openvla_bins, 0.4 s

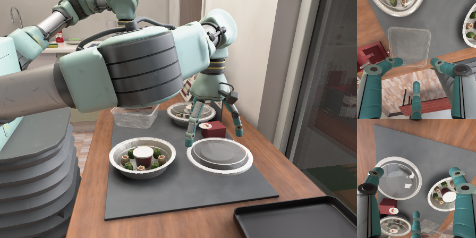R 72 27 634, -3 91 40, -99 -7 8, 142, tips 0 -82 147, 71 41 147, -71 41 147. L -176 -164 894, -1 91 40, 41 38 -83, 67, tips 0 42 147, 36 -20 146, -36 -21 146. Base. Camera 425, 2 -91 -41

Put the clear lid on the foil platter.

155 142 174 129 102 118 255 128 128 128 128 128 128 128 128 128 128 128 128 128 128 128 121 128 128 128 128 128 128 128 128 128 128 128 128
